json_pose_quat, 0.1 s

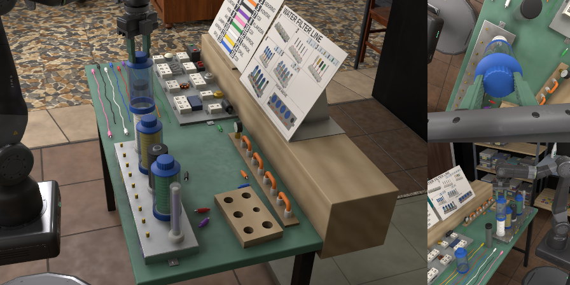R 447 176 353, -1 0 -100, 82 57 -1, 42. Base. Camera 330 -1165 957, 21 80 -56, 97 -23 2
{"arm": {"position": [0.447, 0.176, 0.353], "rotation": [0.005, -0.466, -0.885, 0.004], "gripper": 0.042}, "base": [0.000, 0.000, 0.000]}

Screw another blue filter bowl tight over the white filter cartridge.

{"arm": {"position": [0.446, 0.176, 0.346], "rotation": [0.003, -0.466, -0.885, 0.000], "gripper": 0.032}}
